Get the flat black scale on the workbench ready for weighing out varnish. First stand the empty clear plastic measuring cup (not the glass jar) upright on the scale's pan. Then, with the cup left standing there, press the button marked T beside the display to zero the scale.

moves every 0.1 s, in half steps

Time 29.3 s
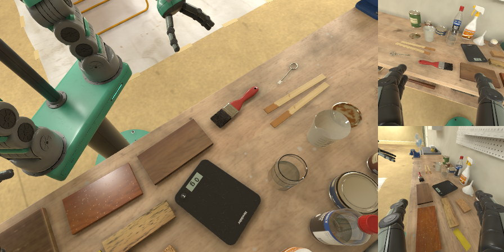C563 R400606258587541526534488407126t500425646i512574647m488574647e305556289 L487631393557555439432490427126t500575645i512426647m488426647e396564460

Lt500499500i500501500m500501500
L511500491t500498501i500502501m500502501
L529502479502498501500t500491503i500507502m500507502
L549502463503496502500t500497501i500502501m500502501
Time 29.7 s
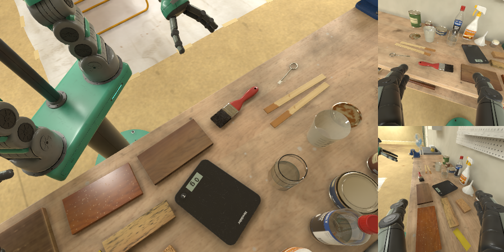C563 R400606258587541526534488407126t500425646i512574647m488574647e305556289 L492631390557556440433490427123t500570647i512430648m488430648e400563458

L564502452504492501500t500492502i500506502m500506502
L574502444504490501500t500504498i500497499m500497499
L582504440504488501500t500498500i500502500m500502500
L584506436504488501500t500492502i500507501m500507501
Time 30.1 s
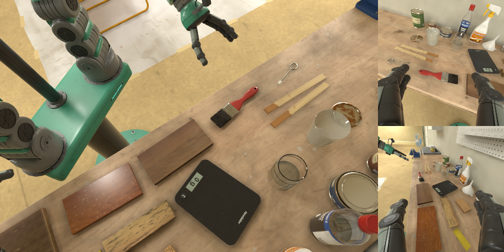C563 R400606259587541526534488407126t500425646i512574647m488574647e305556289 L509632378559559445437491423120t500569647i512431648m488431648e418559446

L586506438506486502500t500503499i500498499m500498499
L586508438506486502500
L589508437507486500500
L588512439507484500500
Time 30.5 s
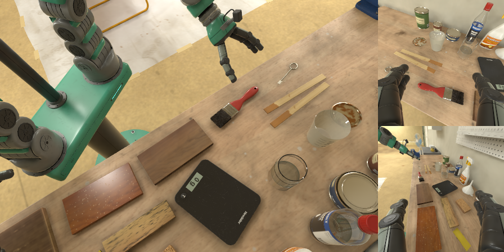C563 R400606259587541526534488407126t500425646i512574647m488574647e305556289 L528634364562564454445493417126t500572646i512429647m488429647e435555423

L588514439507484500500
L588516439506486499500
L587520440506486499500
L588524441506486499500
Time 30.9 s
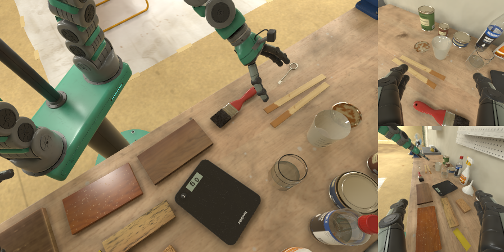C563 R400606259587541526534488407126t500425646i512574647m488574647e305556289 L547638351564567464453497412126t500573646i512429647m488429647e449558397

L587528443504488501500
L586534448504490501500
L585540449504492498500
L578542456502494497500
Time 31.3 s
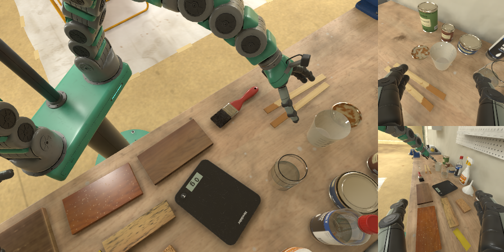C563 R400606258587541526534488407126t500425646i512574647m488574647e305556289 L566646339565570471460500409126t500573646i512429647m488429647e462571377

L561544467498496499500
L543534479
L530524489
L517512492
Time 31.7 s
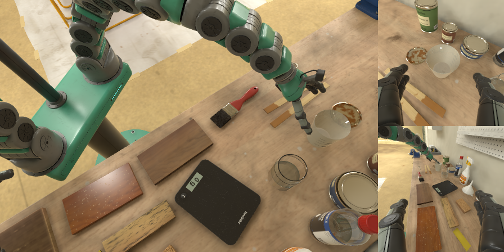C563 R400606259587541526534488407126t500425646i512574647m488574647e305556289 L574653335566570472461500408126t500573646i512429647m488429647e472582373

hold
hold
L502500501
hold
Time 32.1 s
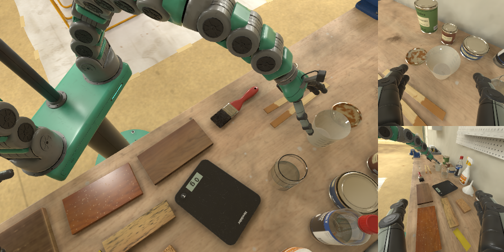C563 R400606259587541526534488407126t500425646i512574647m488574647e305556289 L575653335566569471461499408126t500573646i512429647m488429647e473582373

hold
L513516492t500497500i500502500m500502500
L527532482t500495500i500504500m500504500
L539546478
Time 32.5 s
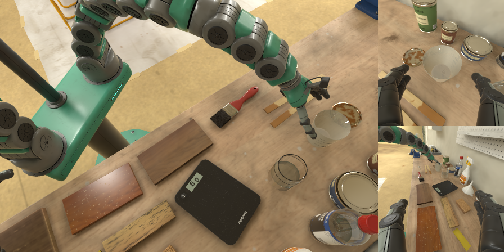C563 R400606259587541526534488407126t500425646i512574647m488574647e305556289 L578657333566570472461500408122t500570646i512431647m488431647e476587373

L547550477t500497499i500503499m500503499
L546546478t500497499i500503499m500503499
L537538484499500497500t500497500i500504500m500504500
L527528489t500497500i500505500m500505500
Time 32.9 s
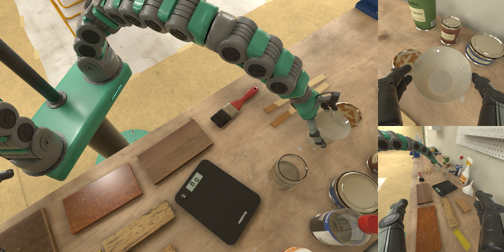C563 R400606259587541526534488407126t500425646i512574647m488574647e305556289 L587667328566570472461500408113t500565645i512436647m488436647e486599373

L516516494t500497500i500505500m500505500
Lt500497500i500505500m500505500
Lt500497500i500505500m500505500
Lt500497500i500505500m500505500
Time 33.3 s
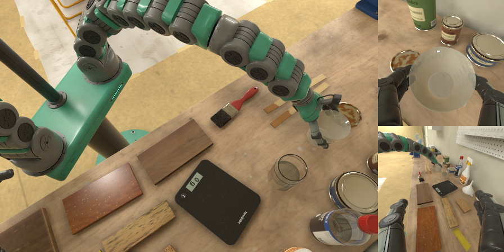C563 R400606259587541526534488407126t500425646i512574647m488574647e305556289 L589669328566569472461500408103t500562646i512442647m488442647e488601373

Lt500497500i500505500m500505500
Lt500497500i500505500m500505500
Lt500497500i500505500m500505500
Lt500496500i500505500m500505500
Lt500496500i500505500m500505500
Lt500496500i500505500m500505500
